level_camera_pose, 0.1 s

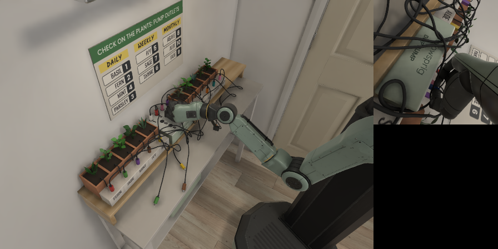R -62 709 800, -52 23 82, -85 -2 -53, 0, tips 20 42 129, 25 67 132, 8 54 76, -14 52 68. Base. Camera 884, 0 72 70, 100 0 0
R484677450448523582415498447000t500500500i500500500m500500500r500500500 B500500500

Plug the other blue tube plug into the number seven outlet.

R484678450448523582415499447000t505520489i503480487
